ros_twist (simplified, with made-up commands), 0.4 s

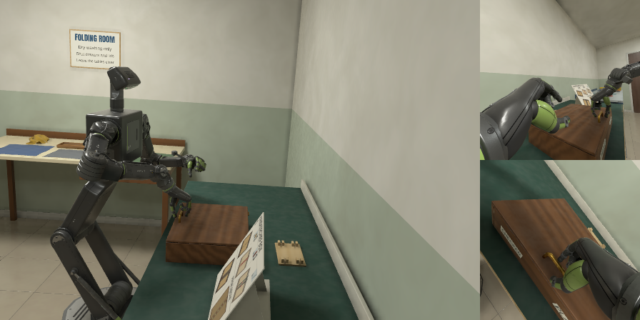R 403 -220 118, 1 0 -100, 86 50 1, 21, tips 15 22 125, 16 72 125, 7 44 74, -10 40 66, -21 39 60. L 384 81 229, 12 -89 -44, -62 27 -73, 21, tips 15 -22 124, 15 -72 125, 6 -44 75, -10 -40 66, -21 -39 59. Base. Camera 826 -1886 777, -10 97 -23, 99 12 6

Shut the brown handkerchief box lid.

right_twist: {linear: {x: 0.000, y: -0.001, z: 0.073}, angular: {x: 0.00, y: 0.00, z: 0.00}}
right_gripper: {position: 0.020}
right_thumb: {thumb_x: 0.000, thumb_y: 0.000, thumb_z: 0.000}
right_index: {index_x: 0.000, index_y: 0.000, index_z: 0.000}
right_middle: {middle_x: 0.000, middle_y: 0.000, middle_z: 0.000}
right_ring: {ring_x: 0.000, ring_y: 0.000, ring_z: 0.000}
right_little: {little_x: 0.000, little_y: 0.000, little_z: 0.000}
left_twist: {linear: {x: 0.000, y: 0.000, z: 0.000}, angular: {x: 0.00, y: 0.00, z: 0.00}}
left_gripper: {position: 0.021}
left_thumb: {thumb_x: 0.000, thumb_y: 0.000, thumb_z: 0.000}
left_index: {index_x: 0.000, index_y: 0.000, index_z: 0.000}
left_middle: {middle_x: 0.000, middle_y: 0.000, middle_z: 0.000}
left_ring: {ring_x: 0.000, ring_y: 0.000, ring_z: 0.000}
left_little: {little_x: 0.000, little_y: 0.000, little_z: 0.000}
cmd_vel: {linear: {x: 0.000, y: 0.000}, angular: {z: 0.000}}
